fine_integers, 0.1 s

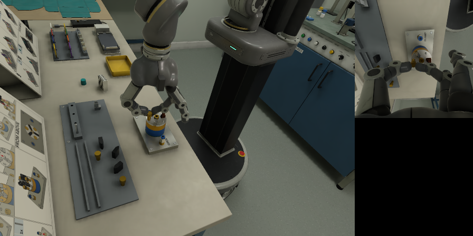R 578 206 937, 0 0 -100, -96 29 0, 7, tips 0 -17 158, 30 94 177, 0 13 160, -30 95 176. Base. Camera 841 601 1357, -51 -55 -66, -81 56 16
57796,20571,93746,-18751,25176,-6,722,0,-1726,15790,3034,9450,17660,0,1326,16012,-3035,9470,17639,0,0,0

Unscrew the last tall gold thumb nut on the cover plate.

57804,20606,93632,-22839,21538,1,0,0,-1002,15373,3034,9438,17668,0,167,15398,-3034,9460,17647,19,3,-3
